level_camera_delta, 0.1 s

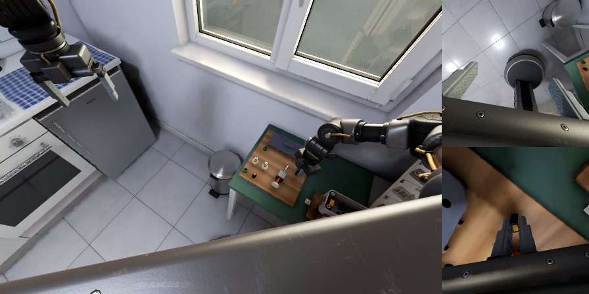R 358 762 365, 0 100 0, 28 0 -96, 11. L -334 319 358, 0 100 0, 98 0 18, 110. Base. Camera 800, 0 84 55, 100 0 0

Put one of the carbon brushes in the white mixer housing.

R500494500500500500489 L500500500 B500500500
